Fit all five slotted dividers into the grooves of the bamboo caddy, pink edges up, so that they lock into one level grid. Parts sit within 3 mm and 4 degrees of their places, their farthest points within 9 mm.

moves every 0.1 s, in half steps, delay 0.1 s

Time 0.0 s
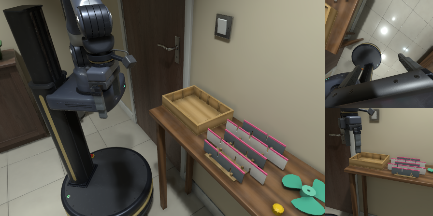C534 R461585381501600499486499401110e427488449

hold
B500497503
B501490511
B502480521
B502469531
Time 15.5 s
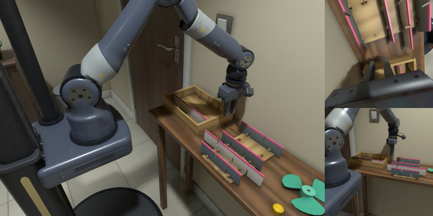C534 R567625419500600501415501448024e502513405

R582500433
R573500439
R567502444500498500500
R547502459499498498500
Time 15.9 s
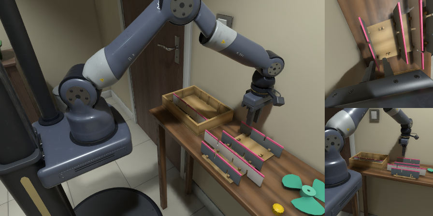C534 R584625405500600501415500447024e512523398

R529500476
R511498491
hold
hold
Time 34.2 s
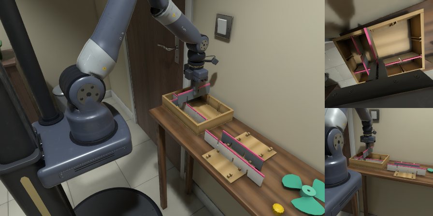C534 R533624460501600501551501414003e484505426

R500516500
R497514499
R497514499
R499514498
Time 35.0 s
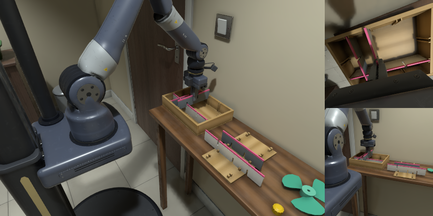C534 R533633461501600501551501414003e488509429

R499532498
R499530498
R499526498
R499522498
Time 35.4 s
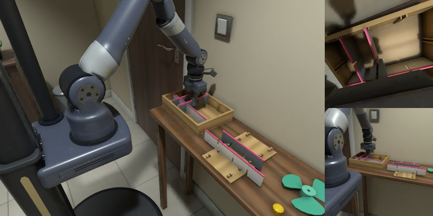C534 R533639461501600501551501414003e491512431

R499514498
hold
hold
R499504498499500498521
R499500498
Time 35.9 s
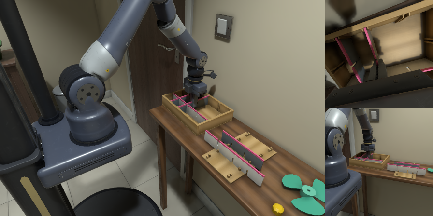C534 R533640461500600501551501414003e492513431

hold
hold
hold
hold
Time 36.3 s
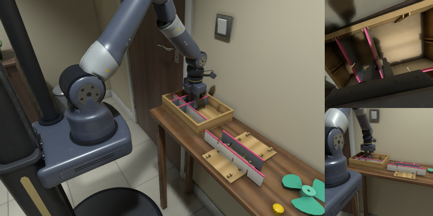C534 R533640461501600501551500414024e492513431

hold
R499486498
R499470498
R499450494
R503436488500494500500
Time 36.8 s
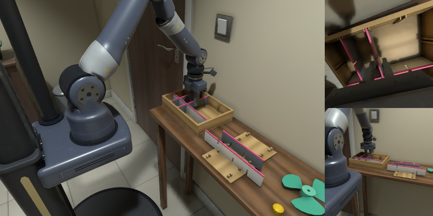C534 R533634460501600501551500414024e489509429

R508446468500482500500
R513464446501470502500
R521482420501454502500
R526494403500444500500
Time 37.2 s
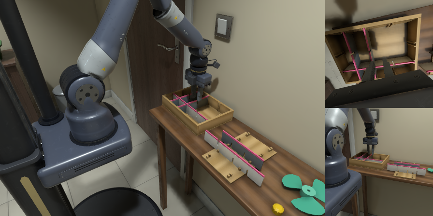C534 R536625449500600501569501428024e487504421

R528500396499440498500
R529500395499438498500
R529500393500436500500
R528500396498438501500
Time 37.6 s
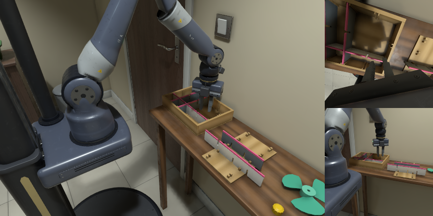C534 R543626426501600502594500467024e490503409

R529500393497438499500
R529498395499438498500
R529498393500436500500
R528500397500438500500
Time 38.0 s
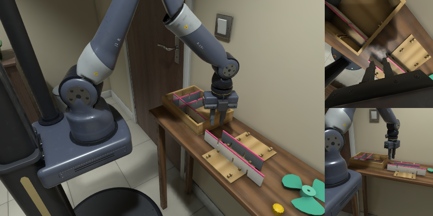C534 R549625402500600501599499513024e493504397

R526502403499442498500
R522500413499448498500
R517500435497460499500
R511500460497476499500
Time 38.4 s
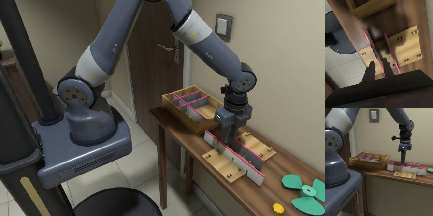C534 R554626383501600501587499549024e496506388

R503500483498490501500
hold
hold
hold
hold
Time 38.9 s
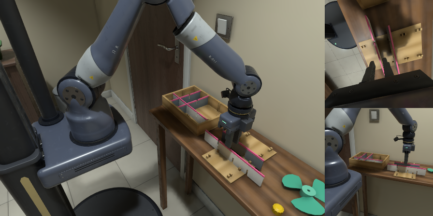C534 R555626381500600500585500553024e496507387

hold
R499500503
hold
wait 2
R498516501
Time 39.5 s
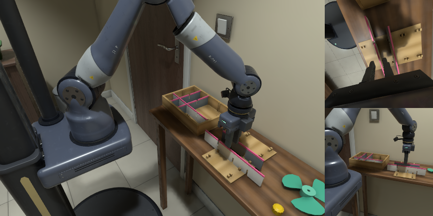C534 R555626382500600500585500553024e496507387

R499534503
R499546503
R500546500
R500540500
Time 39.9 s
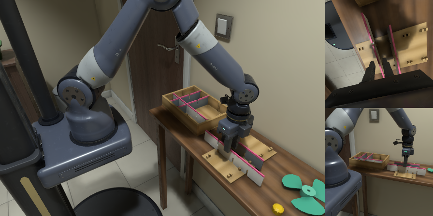C534 R555635382500600500585500553024e501511387

R498526501
R498512501
hold
hold
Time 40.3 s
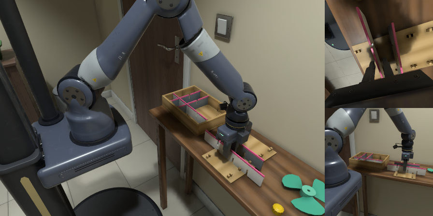C534 R555639382500600500585500553024e504514387

hold
R499498498500500500476
hold
hold
hold
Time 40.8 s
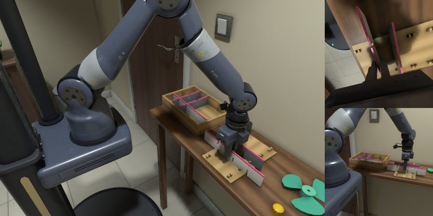C534 R555639382500600500585500553004e503514386

hold
hold
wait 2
R498486501
R498470501
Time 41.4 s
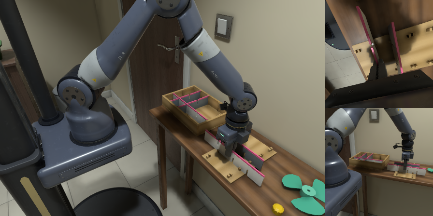C534 R555638382500600500585500553003e503513387

R498446501
R498428501
R497428508500510500500
R497440517500522500500
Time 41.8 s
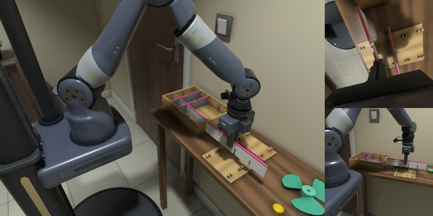C534 R555624383500600500586500550003e495506388

R494464531500536500500
R491484543500552500500
R488494551500562500500
R487498554500566500500
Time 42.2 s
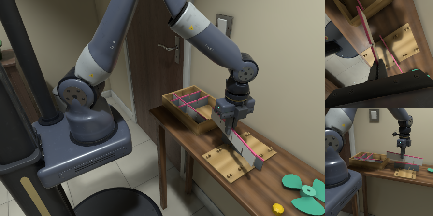C534 R553619392500600500599500516003e492503392

R487498554500566500500
R488498556500566500500
R488500556500568500500
R487500554500568500500
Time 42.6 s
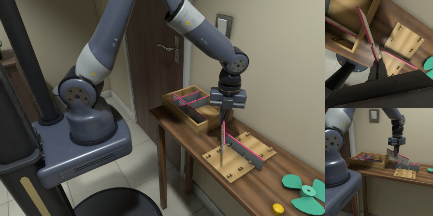C534 R551619404500600500594500466003e490502398

R487498554500568500500
R488498556500568500500
R488500556502568499500
R487500554502568499500
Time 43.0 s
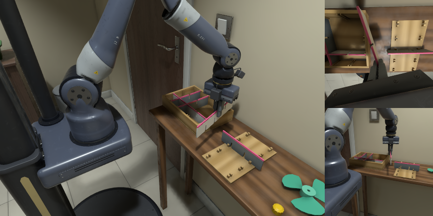C534 R548620417500600500565500424003e489501404

R487498554500566500500
R487498554500566500500
R489498553500568500500
R490498555500568500500
